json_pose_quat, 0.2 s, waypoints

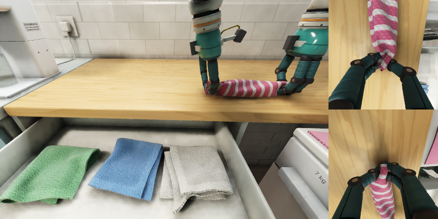R 556 -337 899, -3 0 -100, -100 5 3, 0, tips 0 -10 146, 12 6 147, -12 6 147. L 561 -133 901, 3 -25 -97, -100 3 -4, 0, tips 0 7 147, 12 -7 148, -12 -7 147. Base. Head 0 33. Camera 197 0 1063, 84 0 -54, 0 -100 0
{"right": {"position": [0.556, -0.337, 0.899], "rotation": [0.009, 0.691, -0.723, -0.009], "gripper": 0.000, "thumb": [0.000, -0.010, 0.146], "index": [0.012, 0.006, 0.147], "middle": [-0.012, 0.006, 0.147]}, "left": {"position": [0.561, -0.133, 0.901], "rotation": [0.078, 0.687, -0.715, 0.101], "gripper": 0.000, "thumb": [0.000, 0.007, 0.147], "index": [0.012, -0.007, 0.148], "middle": [-0.012, -0.007, 0.147]}, "base": [0.000, 0.000, 0.000], "head": [0.000, 0.576]}

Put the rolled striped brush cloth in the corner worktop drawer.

{"right": {"position": [0.556, -0.337, 0.903], "thumb": [0.000, 0.017, 0.130], "index": [0.012, -0.015, 0.136], "middle": [-0.012, -0.014, 0.136]}, "left": {"position": [0.561, -0.133, 0.904], "thumb": [0.000, -0.008, 0.139], "index": [0.012, 0.005, 0.143], "middle": [-0.012, 0.005, 0.142]}}
